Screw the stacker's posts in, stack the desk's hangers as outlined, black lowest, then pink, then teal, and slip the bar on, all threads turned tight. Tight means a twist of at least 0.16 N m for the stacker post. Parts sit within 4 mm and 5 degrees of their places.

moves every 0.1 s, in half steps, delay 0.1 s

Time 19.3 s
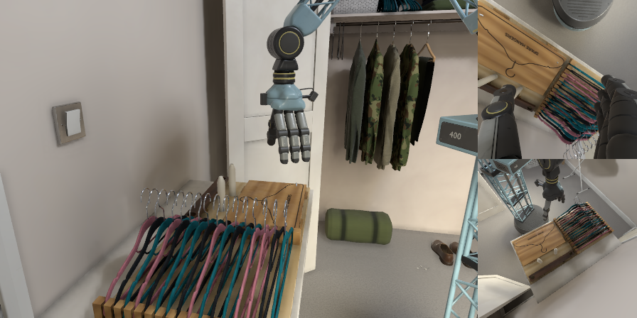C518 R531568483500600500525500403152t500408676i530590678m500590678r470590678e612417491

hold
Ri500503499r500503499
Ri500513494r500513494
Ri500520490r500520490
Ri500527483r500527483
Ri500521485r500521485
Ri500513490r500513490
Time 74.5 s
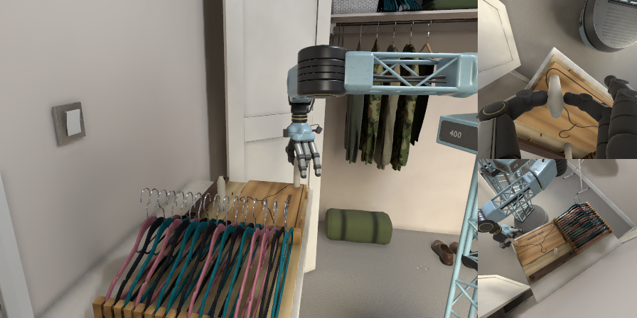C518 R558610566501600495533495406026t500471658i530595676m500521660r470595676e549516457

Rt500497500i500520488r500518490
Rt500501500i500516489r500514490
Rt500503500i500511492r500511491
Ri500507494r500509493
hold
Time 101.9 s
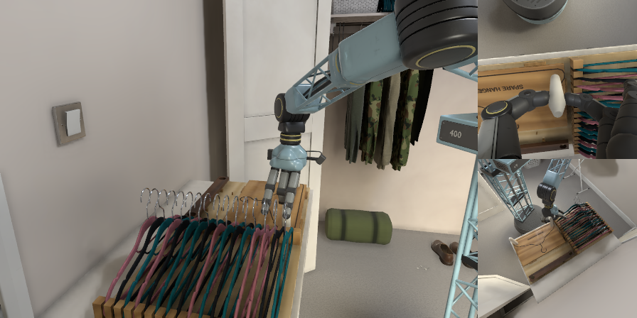C518 R535610483497600496461495408021t500476657i530619662m500520659r470619662e577494388

R500498500500502500500t500514494i500492506m500480490r500492506
R498498500500522500500i500492505r500492505
R498498500500548500500i500492505r500492505e503502495
R498498500500570500500i500492505r500492505
R498498500500580500500t500513494i500492505r500492505e505504493
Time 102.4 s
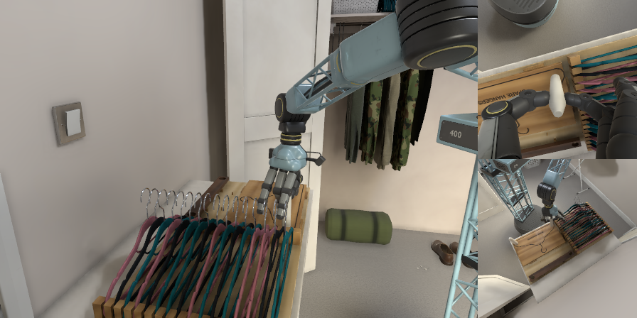C518 R535610484496600497441495419020t500477657i530606670m500520659r470606670e577494387

R498498502500584500500i500492504r500492504
R496498503500584500500e506506489
R496498503500582500500t500512494i500496502m500481490r500495502
R496500503500580500500i500497501e503506495
R499500504500580500500i500497501e503504495
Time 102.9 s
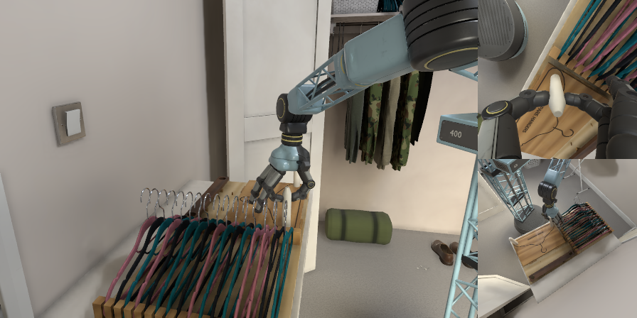C518 R535610484495600500402495481020t500476657i530597675m500520659r470596675e579495385

R499498504500580500500r500498501e505508491
R499498504500582500500
R499498504500582500500e503508493
R499500506500580500500
R499500506500580500500e500510498
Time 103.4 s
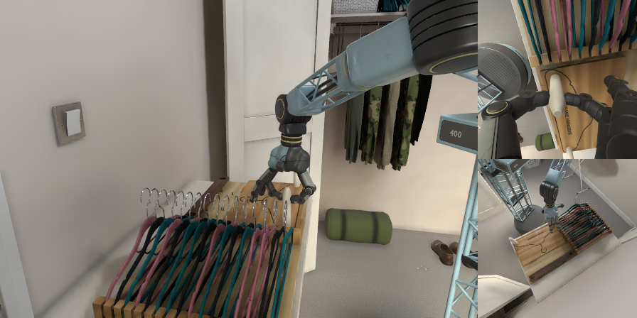C518 R535610484497600504415495552020t500476657i530594676m500520659r470594676e580496383

R501498506500582500500e500510498
R501498506500582500500
R503500506500580500500e496508503
R503500506498580500500e496510501
R503500506500582500500
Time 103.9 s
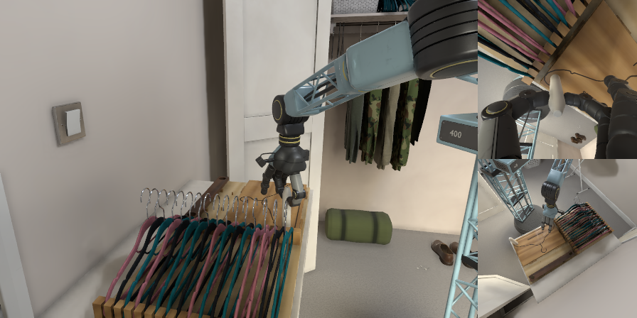C518 R535610484500600505472495596020t500476657i530594676m500520659r470594676e580498383

R503500506500582500500e495508505
R505500505500580500500e495512505
R505500505500580500500e496512501
R505500503500582500500
R505500503500584500500e495506505
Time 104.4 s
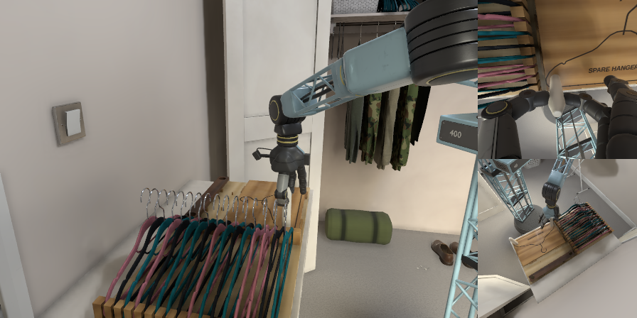C518 R535610484503600504544495590020t500476657i530594676m500519659r470594676e579500383

R505500503498584500500e493508507
R505500503500584500500
R507500503500584500500e495504505
R506500501500584500500e495506505
R504500501500586500500e495506505
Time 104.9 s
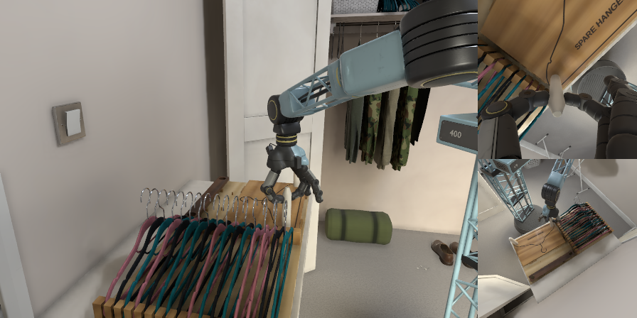C518 R536610484505600501594495534020t500476657i530594676m500519659r470594676e578502384

R504500501498588500500m500483491e495504505
R504500499498588500500
R504500499500588500500e498500502
R504500499500584500500e498502502
R502500500500574500500
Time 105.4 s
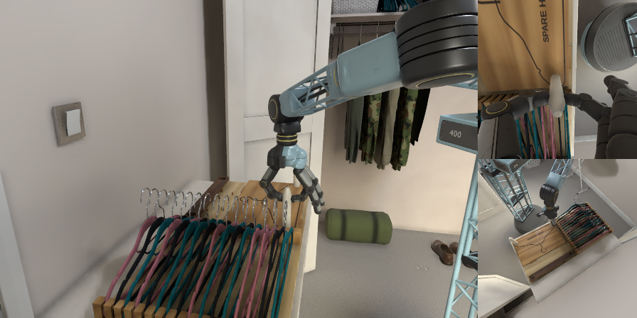C518 R536610484504600497590496457020t500476657i530594676m500519659r470594676e577502385

R502500500498554500500e497500505
R502498500500528500500
hold
hold
Rt500511495m500485493
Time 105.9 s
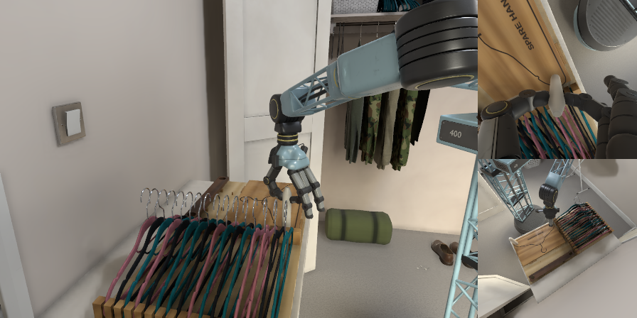C518 R536610484503600496571495430020t500476657i530594676m500519659r470594676e577503385

Rt500505498m500493497
Rt500499500m500499500
R502500500498498500500m500500499
R502500500498490500500t500499500m500500499
R502500500500480500500m500501500
R502500502500462500500t500498500m500502500e500504500
R502500502500442500500t500494500i500507497m500507500r500507497
